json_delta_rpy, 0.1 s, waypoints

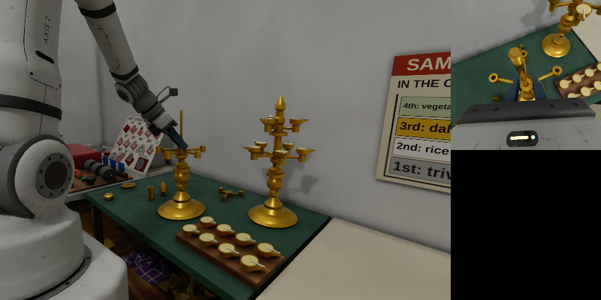R 502 137 228, 59 -26 -77, -40 -92 0, 27. Camera -26 -438 369, 78 59 -20, 61 -79 3

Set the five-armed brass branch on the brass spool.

{"arm": {"position": {"x": -0.9, "y": -0.2, "z": -1.2}, "rotation": {"roll": -0.1, "pitch": 0.3, "yaw": 0.0}, "grip": 0.38}}
